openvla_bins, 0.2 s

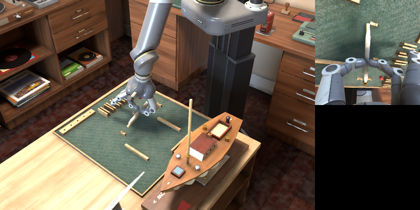R -74 23 1396, -10 72 69, -87 -40 29, 5, tips 0 -17 158, 30 112 167, 0 11 160, -30 113 166. Base. Camera 1806, -2 -76 -64

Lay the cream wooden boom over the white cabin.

144 119 96 126 85 90 0 128 128 128 128 124 130 128 128 128 128 124 130 128 128 128
